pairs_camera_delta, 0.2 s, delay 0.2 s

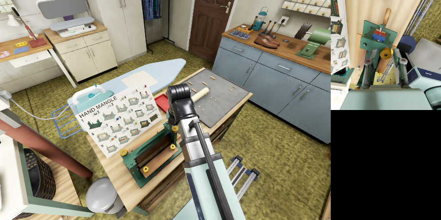R 46 89 660, 0 64 77, 89 35 -30, 39. Base. Head 50 50. Camera 778, 0 -64 -77

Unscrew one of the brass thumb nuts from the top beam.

rotation rx=+0.0 ry=+42.4 rz=+50.6
